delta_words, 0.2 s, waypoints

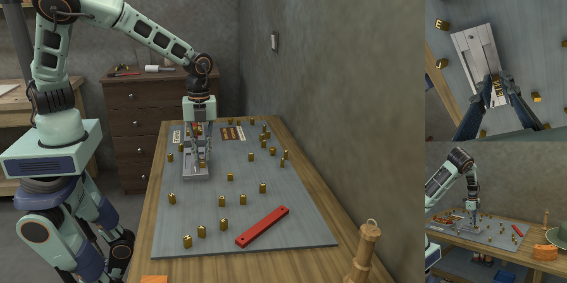R -48 458 848, 0 100 -1, 100 0 7, 20. Base. Camera 517, -1 44 90, 100 3 0

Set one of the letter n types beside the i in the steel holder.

R down 1 near 1 open 7 B500500500
